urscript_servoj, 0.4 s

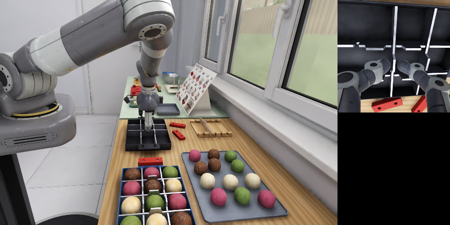R joints 47 63 75 130 -94 64 -15, 461 137 56, 4 12 -99, 28 95 13, 11, tips 0 -18 175, 30 113 166, 0 16 178, -30 115 165. Torso joints 681. Base. Camera 182 -659 462, 40 84 -37, 91 -42 5
servoj([0.8183, 1.0934, 1.3141, 2.2603, -1.6429, 1.1238, -0.2646])
rq_move(237)
set_thumb([0.000, -0.018, 0.175])
set_index([0.030, 0.113, 0.166])
set_middle([0.000, 0.016, 0.178])
set_ring([-0.030, 0.115, 0.165])
set_torso([0.681])
set_base([0.000, 0.000, 0.0000])

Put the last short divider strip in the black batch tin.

servoj([0.8376, 1.0533, 1.3807, 2.1919, -1.5554, 1.1858, -0.2537])
rq_move(247)
set_thumb([0.000, -0.018, 0.176])
set_index([0.030, 0.125, 0.157])
set_middle([0.000, 0.015, 0.178])
set_ring([-0.030, 0.124, 0.157])
